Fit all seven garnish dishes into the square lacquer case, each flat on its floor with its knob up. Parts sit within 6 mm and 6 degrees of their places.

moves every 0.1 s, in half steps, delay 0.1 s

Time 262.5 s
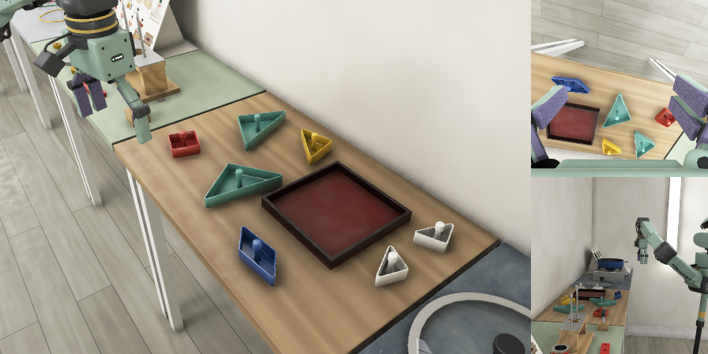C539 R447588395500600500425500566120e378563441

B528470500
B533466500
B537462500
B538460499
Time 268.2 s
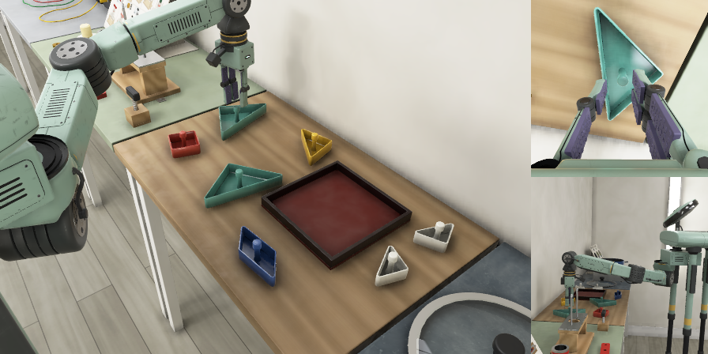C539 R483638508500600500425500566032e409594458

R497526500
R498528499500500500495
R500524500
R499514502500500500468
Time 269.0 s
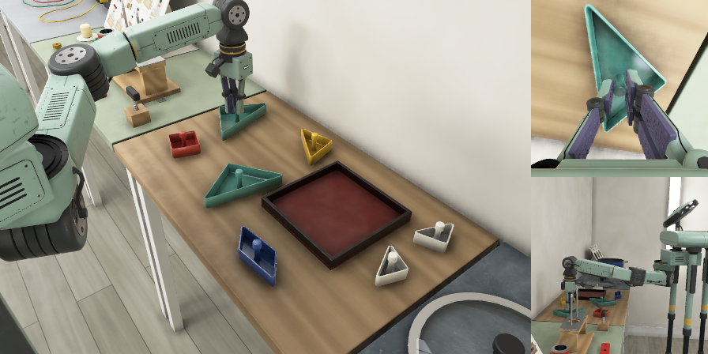C539 R482644508500600500425500566015e408597458

R501470498500498500500
R502438497500496500500
R503418492502490501500
R511420483500474500500
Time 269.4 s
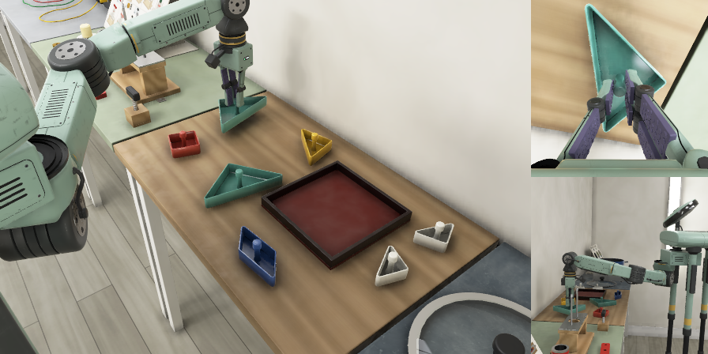C539 R483633507500600500423500564014e410591457

R519442469500456500500
R529466452500438500500
R537486438500428500500
R543496427500420500500
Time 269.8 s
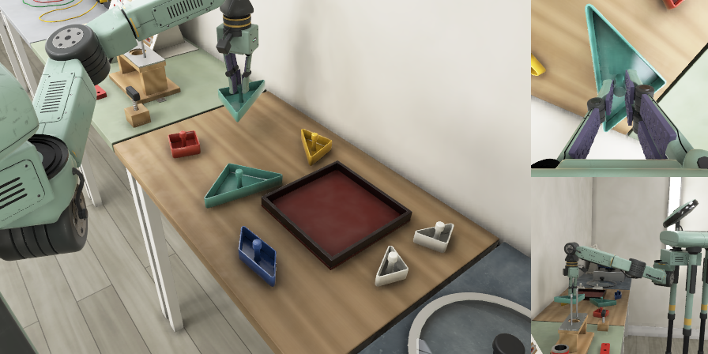C539 R488625498500600501404500528014e411586456

R545500421498418499500
R546500420498420499500
R549498419498418499500
R547498418499418502500
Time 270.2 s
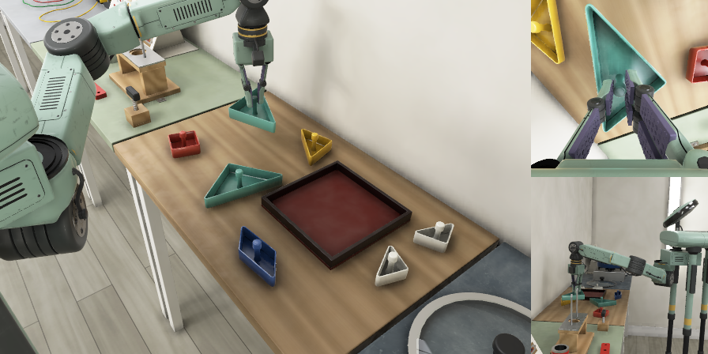C539 R496625484500600501403500477014e412583455

R546500420497418500500
R546500420498420499500
R547498422500420500500
R547498418500418500500e535492497
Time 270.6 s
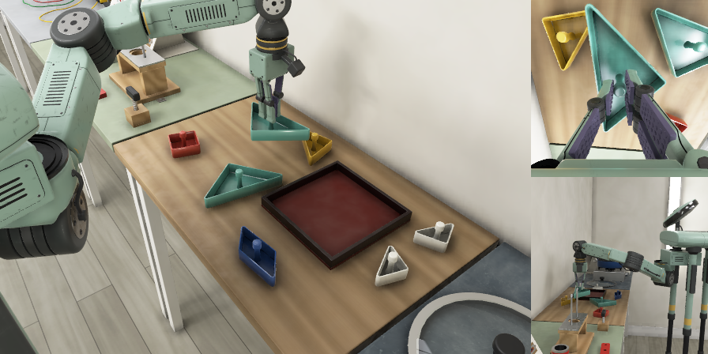C539 R506625467500600500431500427014e417578453

R546498420500418500500e537496498
R549500419498416499500e543506500
R548498421500418500500e545498494
R547498422500418500500e546498492
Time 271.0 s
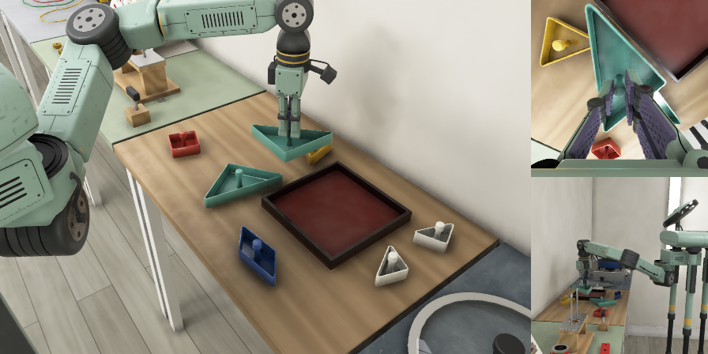C539 R517625448500600500490500401014e427577452

R543500427500420500500e546502495
R536508437500426500500e539502495
R528520451500434500500e531512499
R519536469501454498500e522530507
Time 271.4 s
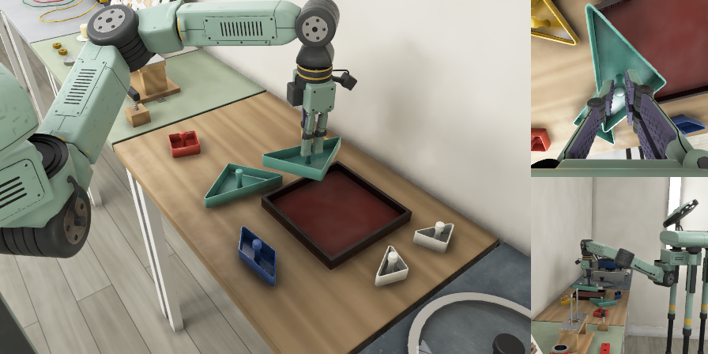C539 R524627435499600500542501409014e436577450

R512548481498474499500e512536511
R504546491498486499500e503526510
R501528496
R500512500
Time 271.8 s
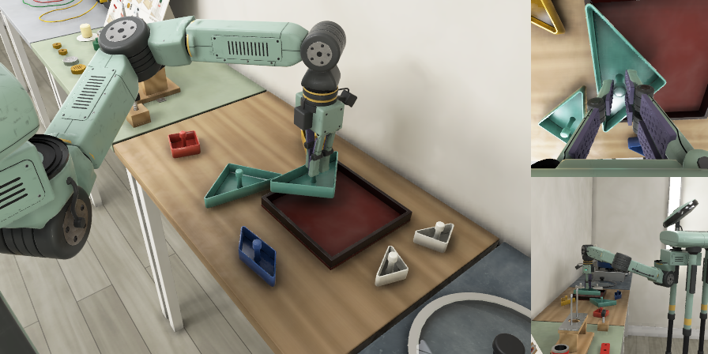C539 R526636432500600500554500416014e438582452

R499504502
hold
hold
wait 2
R498504499
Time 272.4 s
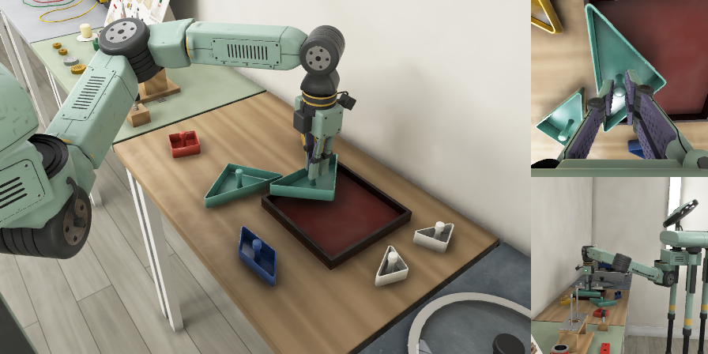C539 R526636432500600500554500416014e438583452

R498508499500498500500
R497516500
R499518502
R499520502
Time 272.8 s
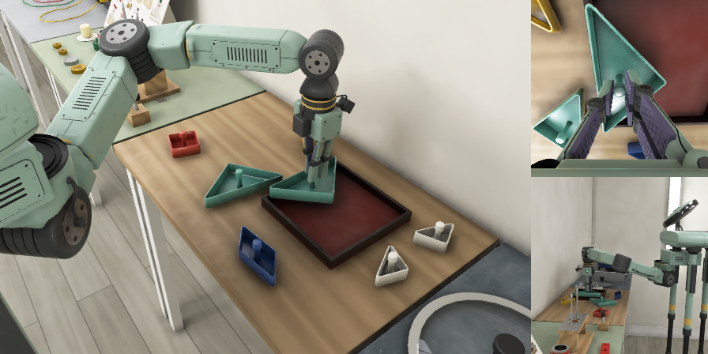C539 R525639432500600500554500416014e437584453

R498518503
R498514503
R498508503
R498504503
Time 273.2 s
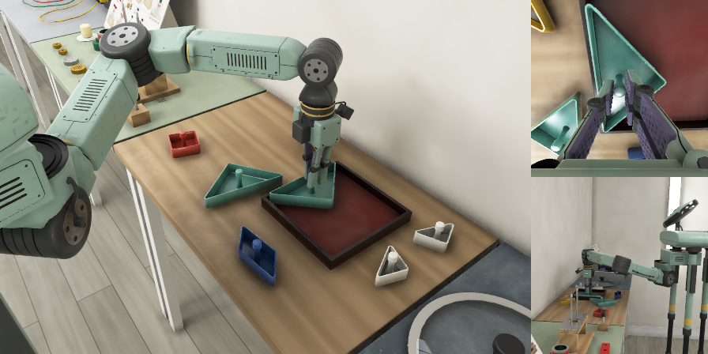C539 R525642432500600500554499416014e437585453

hold
hold
R500498500500500500500
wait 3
R500500500500500500510
hold
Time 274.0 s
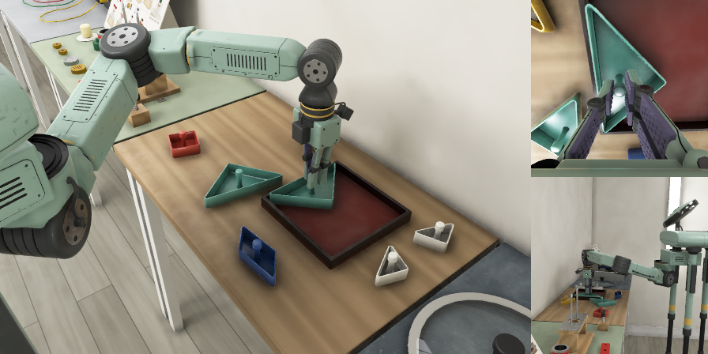C539 R525642432501600499554499416014e437586454

hold
hold
hold
hold
R499486502502500501508
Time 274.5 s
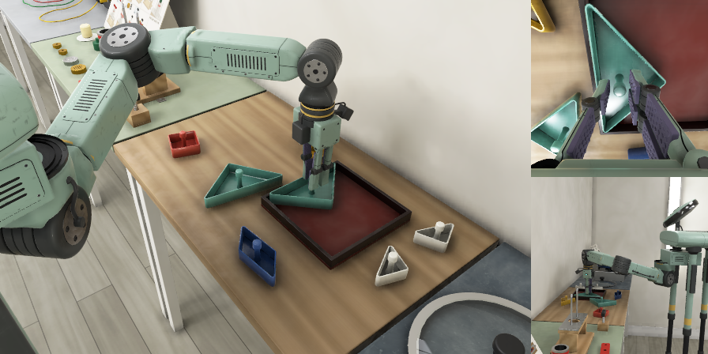C539 R525642432501600499554499416024e437586454

R495470504
R490452503
R481446505
R460458507
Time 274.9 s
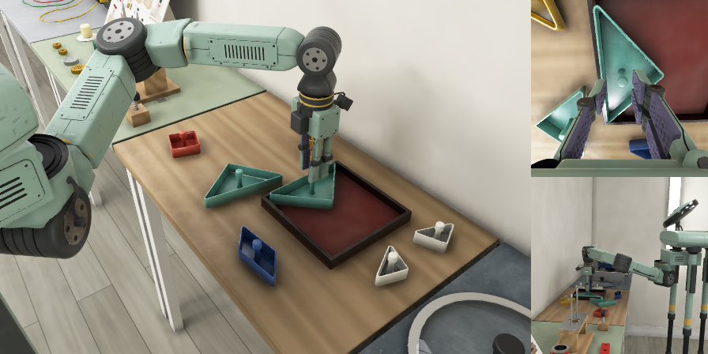C539 R524635433500600500554500416032e436583453

R436480512
R409494517
R395498518
R390500519
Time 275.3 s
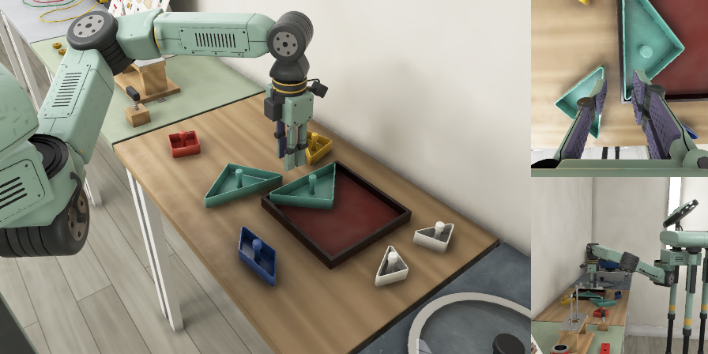C539 R506631436501600500554500416032e418580454

R395504518
R415514516
R436522512
R462526507
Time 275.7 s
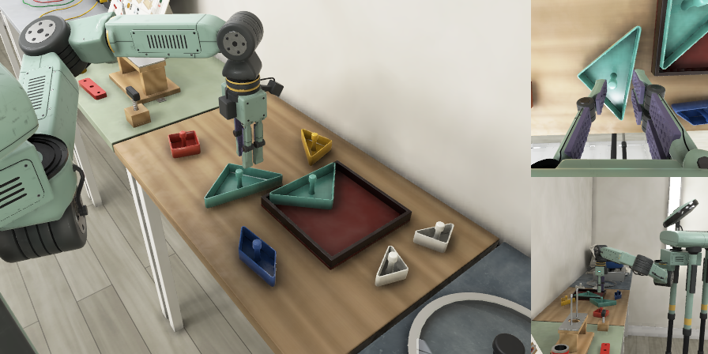C539 R488633439501600500554500416032e399583453

R483524502
R496514499
hold
hold
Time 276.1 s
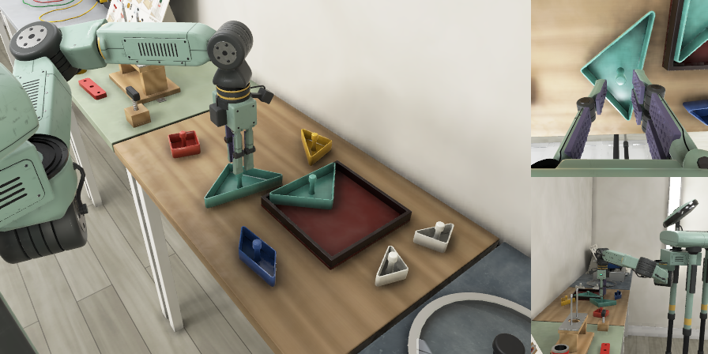C539 R486637440500600500554500416032e397584453

R503512500
R506526499
R506534499
R504532498500500500495
R501522498
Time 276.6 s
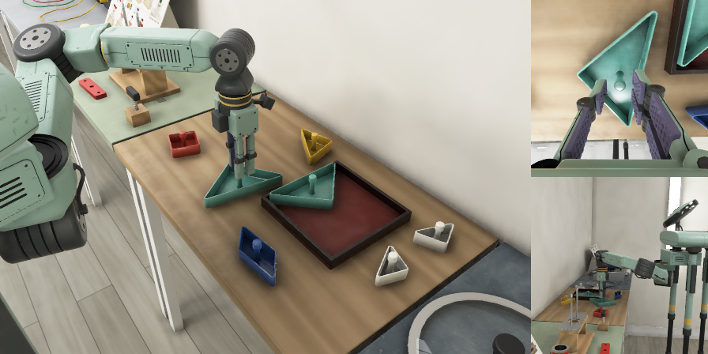C539 R487642439500600500554500416032e398586454

R498514499500500500469
R500508500
hold
hold
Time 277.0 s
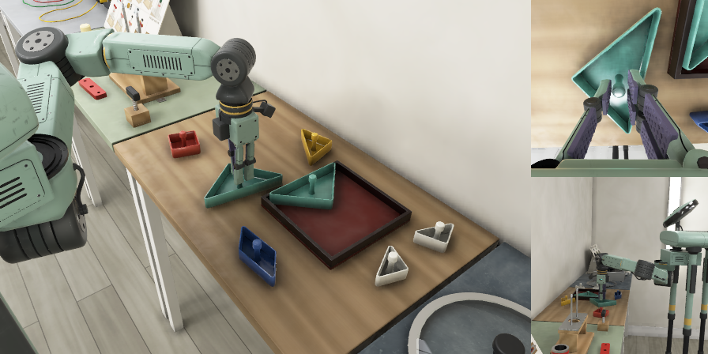C539 R487645439500600500554500416015e398587454

hold
R500486500e500500500
R500468500e501494498
R502440497500504500500
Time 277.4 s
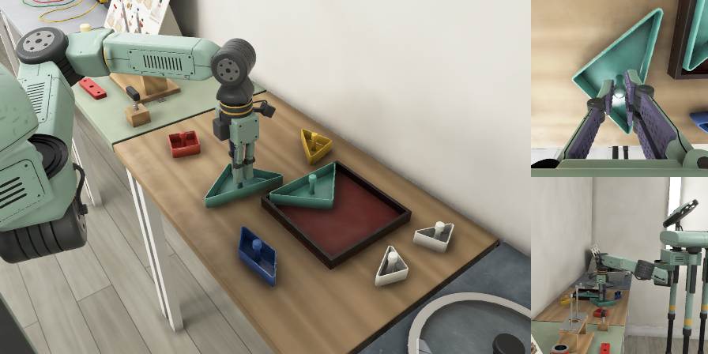C539 R487644439500600500554500416014e398587454

R508420493500510500500
R521422483500526500500
R536442469500542500500
R557468455500562500500
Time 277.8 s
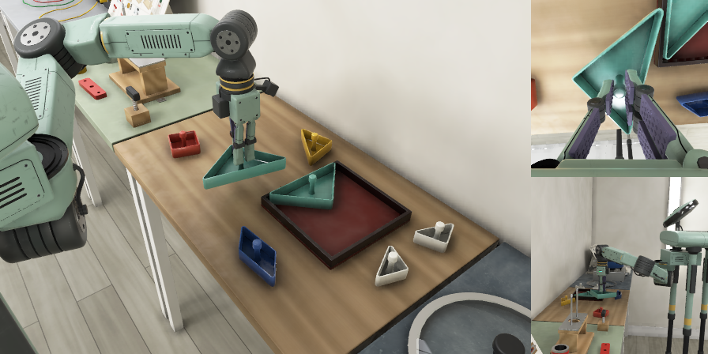C539 R490628437500600500543500410014e403581453

R569486442500574500500
R578498437500580500500
R578500434500580500500
R581500433500580500500
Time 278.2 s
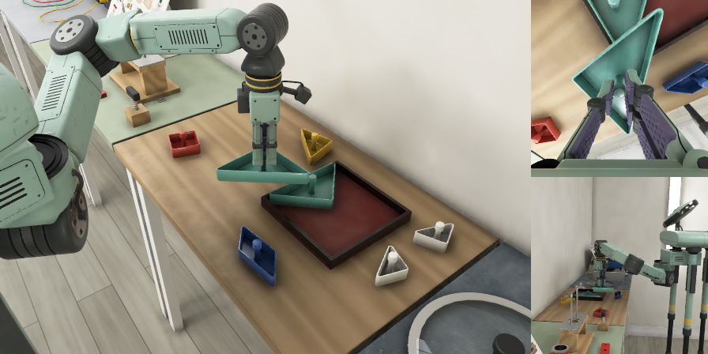C539 R502626427500600500499500400014e418582455

R577500435500578497500
R569504442500574497500
R555512454500564497500
R536528469500544500500
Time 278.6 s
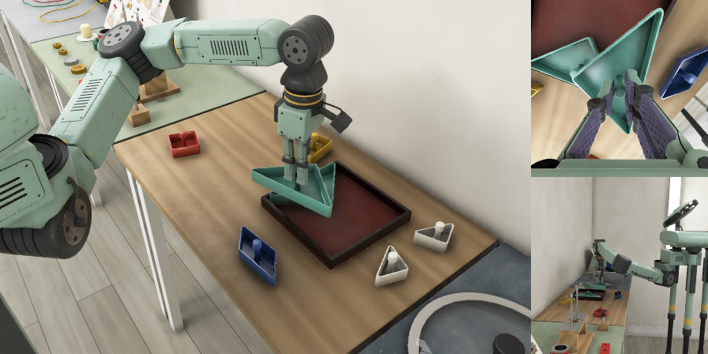C539 R519626412500600500441500419014e443586452

R521540483500528500500
R508538493
R501528498
R500514500
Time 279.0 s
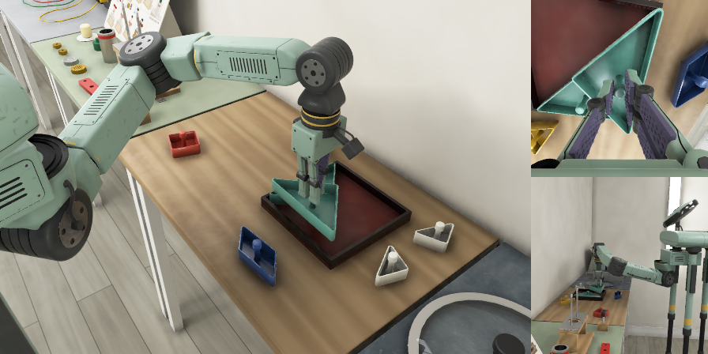C539 R523634409500600500427500431014e446590452

hold
R500498500
hold
hold
R498506499
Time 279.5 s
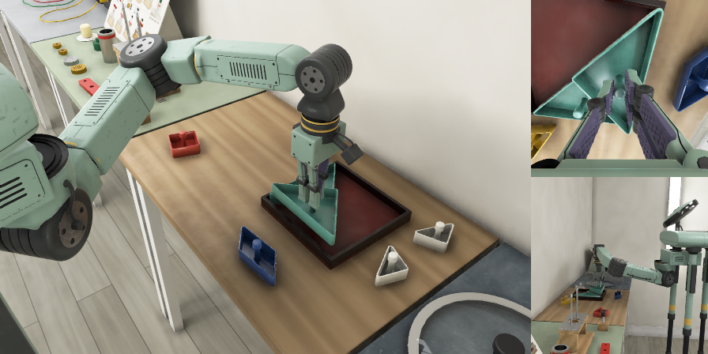C539 R523635409500600500428500431014e446590452

R497512498
R497520498
R497524500
R498526503
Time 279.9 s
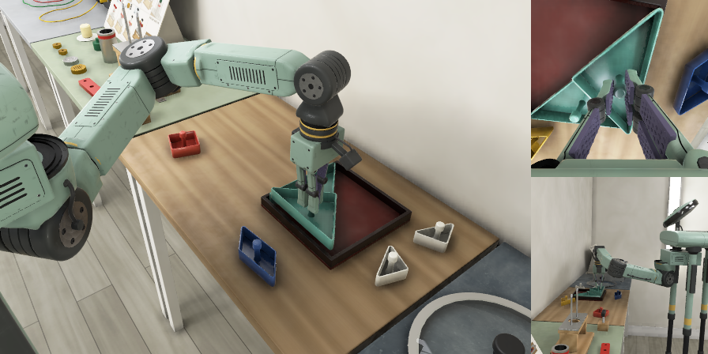C539 R523639408500600500428500431014e446592453

R496522502
R497516500
R499510502
hold
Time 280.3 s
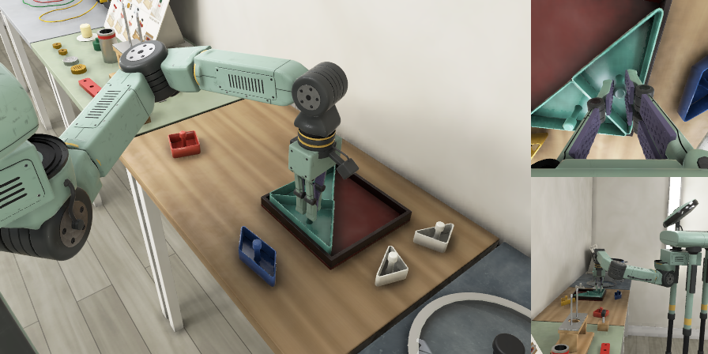C539 R522643409500600500428500431014e445594454

R500500500
hold
hold
R500500500500500500510
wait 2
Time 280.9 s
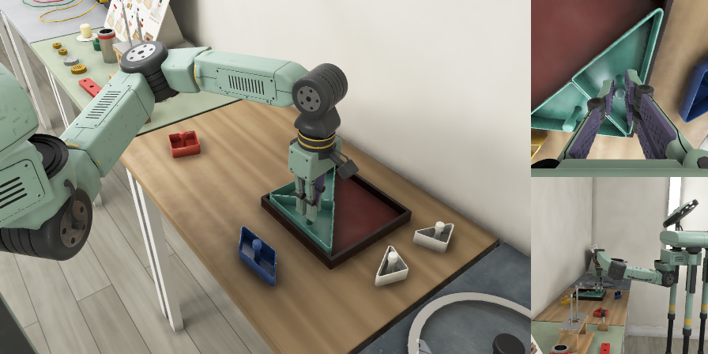C539 R522643409500600500428500431015e445594454

hold
hold
hold
R500486500500500500508
R500470500
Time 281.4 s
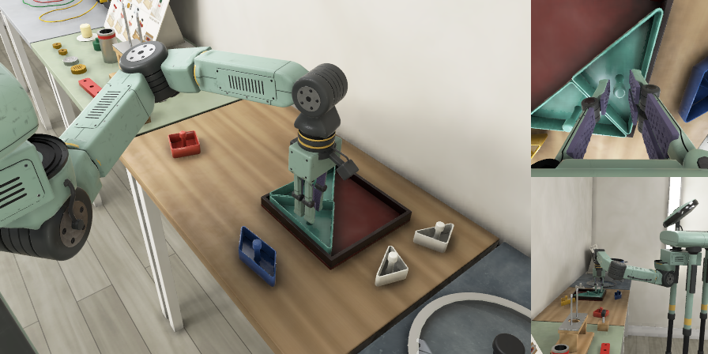C539 R522642409500600500428500431024e445594454

R501452508
R503446520
R504458544e482466497
R508480566e476472499
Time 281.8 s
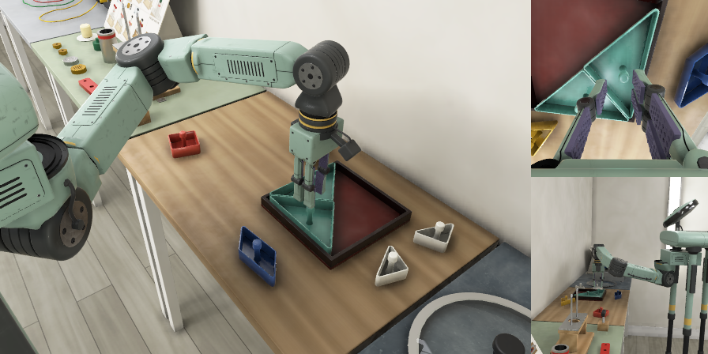C539 R523632413500600500428500431032e443588453

R511494594e474492505
R514500611e480508507
R514502617
R514502617
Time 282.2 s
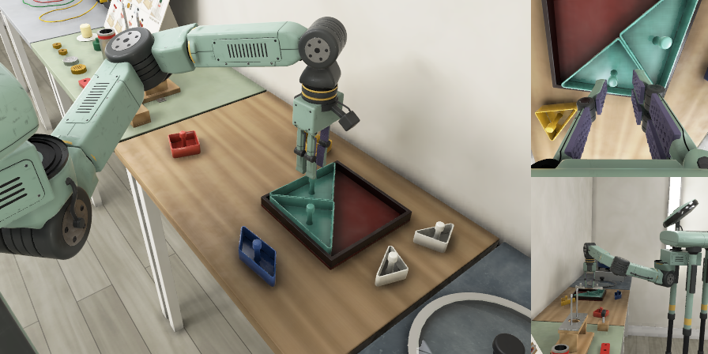C539 R526632435500600500428499431032e439588454

R515500619
R514500621
R514502617
R513504608
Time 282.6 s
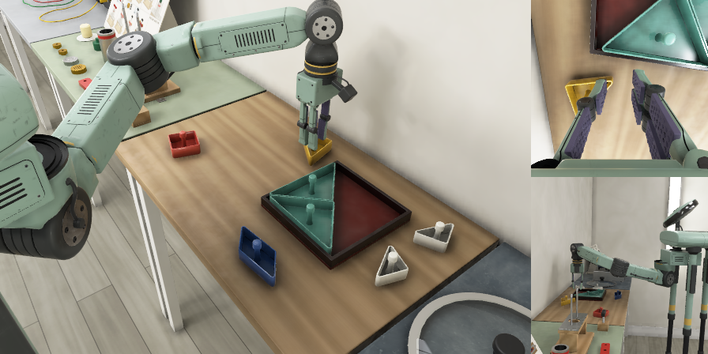C539 R528632456499600499428499431032e440589454

R512512590
R509522567
R507526538
R504524518
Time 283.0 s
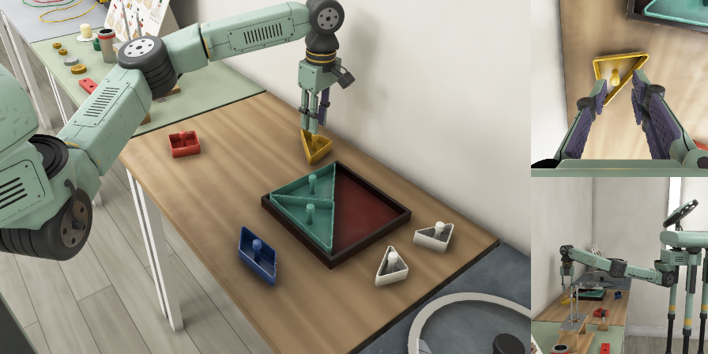C539 R530635473499600499428499431032e444591453

R502516504
hold
hold
hold
R500510500
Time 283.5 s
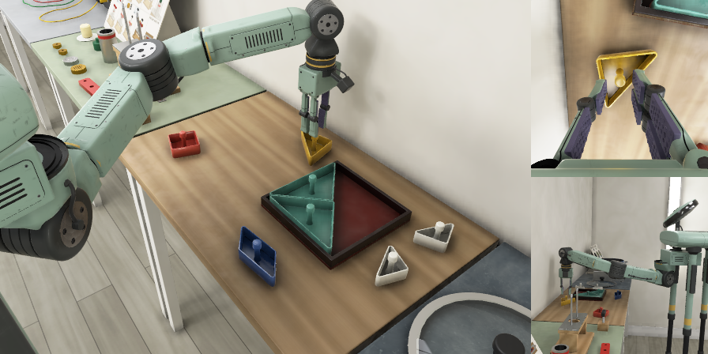C539 R531637474500600500428500431032e444593453

R500522500
R500530500
R500530500500502500495
R500522500
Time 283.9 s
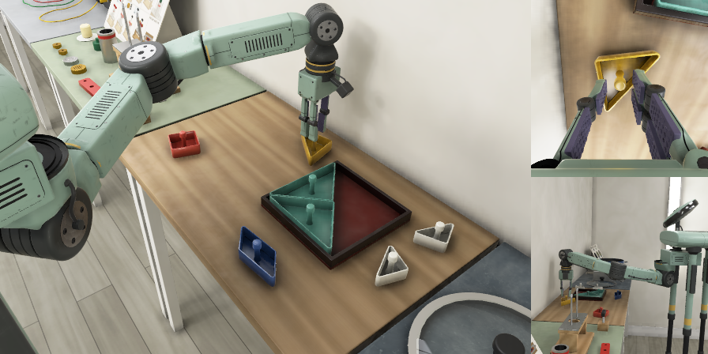C539 R531642474500600500428500431032e444595454

R500516500500500500468
hold
R500504500
hold
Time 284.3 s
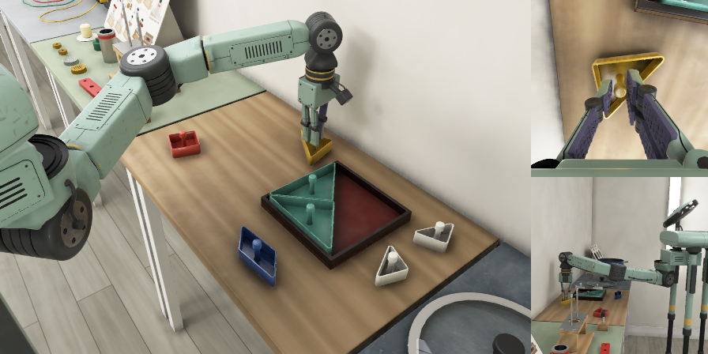C539 R531644474500600500427500431014e444597455

hold
R500488500
R501468498
R502440494
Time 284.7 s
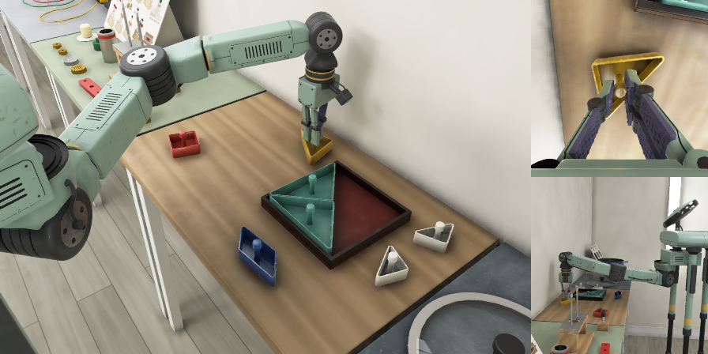C539 R531644474500600500427500431014e444596454

R507420485500502500500
R519424462500504500500
R532440434500506500500
R546466407500510500500
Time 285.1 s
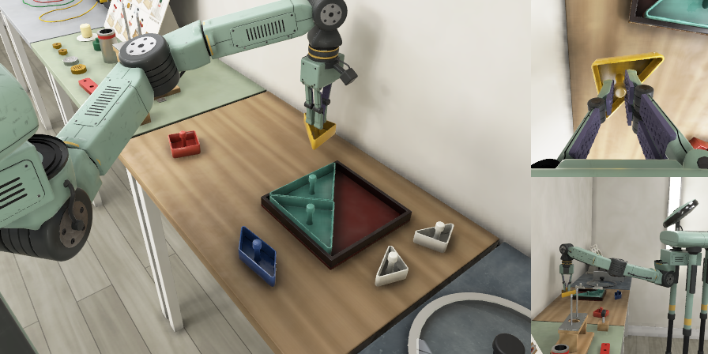C539 R533629469500600500426500432013e448588451

R551488390500514500500
R556498380500518500500
R557500382500518500500
R556500380498518499500
